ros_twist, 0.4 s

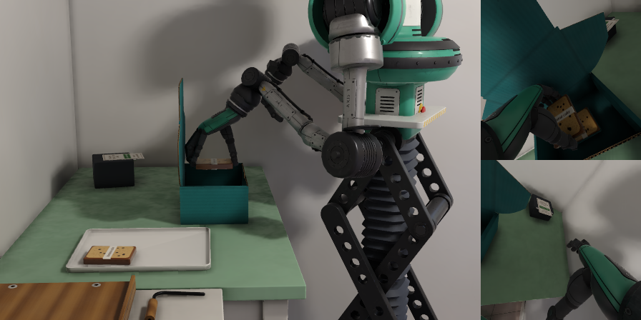R 404 -109 174, 1 -1 -100, 100 9 1, 96, tips 15 -36 106, 21 130 107, 4 130 109, -13 131 105, -31 125 83. L 361 191 123, 0 1 -100, -86 -51 0, 87, tips 15 6 125, 21 -96 126, 4 -96 125, -12 -95 121, -28 -93 108. Base. Camera -393 1464 460, 46 -86 -22, -88 -47 0

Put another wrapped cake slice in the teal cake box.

right_twist: {linear: {x: 0.000, y: 0.000, z: 0.000}, angular: {x: 0.00, y: 0.00, z: 0.00}}
right_gripper: {position: 0.096}
right_thumb: {thumb_x: 0.000, thumb_y: 0.000, thumb_z: 0.000}
right_index: {index_x: 0.000, index_y: 0.000, index_z: 0.000}
right_middle: {middle_x: 0.000, middle_y: 0.000, middle_z: 0.000}
right_ring: {ring_x: 0.000, ring_y: 0.000, ring_z: 0.000}
right_little: {little_x: 0.000, little_y: 0.000, little_z: 0.000}
left_twist: {linear: {x: -0.001, y: 0.002, z: -0.061}, angular: {x: 0.00, y: 0.00, z: 0.00}}
left_gripper: {position: 0.072}
left_thumb: {thumb_x: 0.000, thumb_y: 0.000, thumb_z: 0.000}
left_index: {index_x: 0.000, index_y: 0.000, index_z: 0.000}
left_middle: {middle_x: 0.000, middle_y: 0.000, middle_z: 0.000}
left_ring: {ring_x: 0.000, ring_y: 0.000, ring_z: 0.000}
left_little: {little_x: 0.000, little_y: 0.000, little_z: 0.000}
cmd_vel: {linear: {x: 0.000, y: 0.000}, angular: {z: 0.000}}
